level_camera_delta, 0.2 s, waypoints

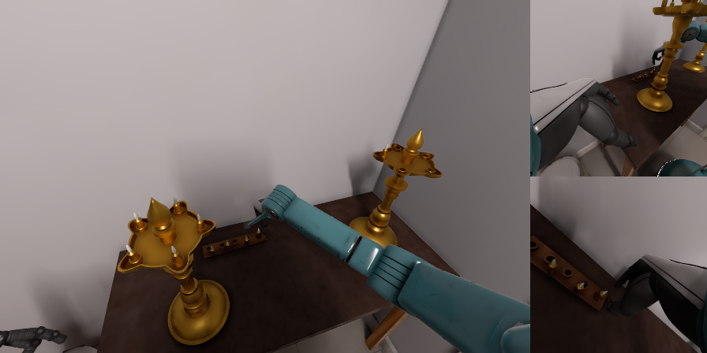R -11 578 483, 0 100 0, -31 0 95, 19, tips 16 23 124, 15 70 125, 6 43 74. L -392 503 101, 67 74 3, 4 0 -100, 48, tips 15 -4 125, 15 -90 126, 6 -44 74. Base. Head -18 38. Camera 652, 0 62 79, 100 0 0

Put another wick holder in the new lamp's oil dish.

R498505500500500500499t500501500i500499500m500500500 L500500500500500500501t500500500i500500500m500500500 B500500500
